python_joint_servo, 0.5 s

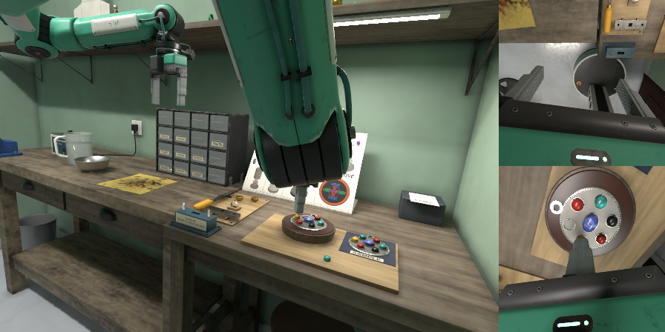R joints 31 1 -30 65 16 -92 71, 631 -89 73, 1 0 -100, -70 -71 0, 0. L joints 51 57 -57 122 -108 99 -123, 476 278 328, 0 0 -100, 0 -100 0, 110. Torso joints 901. Base. Camera 5 -398 318, 77 60 -20, 62 -78 7
right.servo_j([0.543, 0.025, -0.523, 1.142, 0.275, -1.605, 1.242])
right.gripper.move(0.000)
left.servo_j([0.896, 0.990, -0.998, 2.123, -1.882, 1.736, -2.140])
left.gripper.move(0.110)
torso.move(0.901)
base.move(0.000, 0.000, 0.000)

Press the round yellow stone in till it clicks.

right.servo_j([0.545, 0.014, -0.525, 1.082, 0.269, -1.553, 1.233])
left.servo_j([0.896, 0.988, -0.999, 2.118, -1.882, 1.736, -2.142])
